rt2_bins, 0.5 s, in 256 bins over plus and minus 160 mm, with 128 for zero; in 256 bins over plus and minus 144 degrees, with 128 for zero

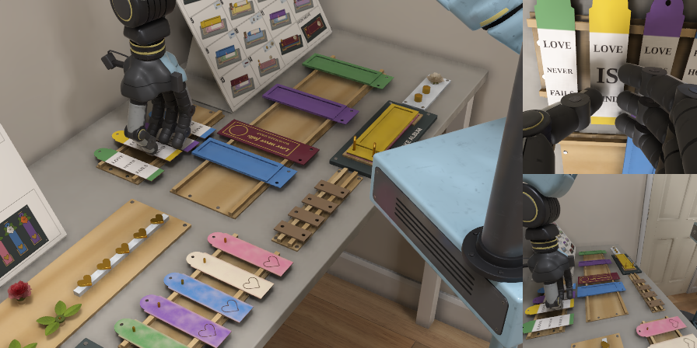R 625 401 41, 0 0 -100, 55 -84 0, 14, tips 0 -20 176, 30 17 178, 0 17 178, -30 18 178. Camera -551 719 853, 73 -33 -60, -41 -91 -1

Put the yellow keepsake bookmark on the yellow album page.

0 123 103 144 128 128 128 238 128 128 128 128 128 128 128 128 128 128 128 128
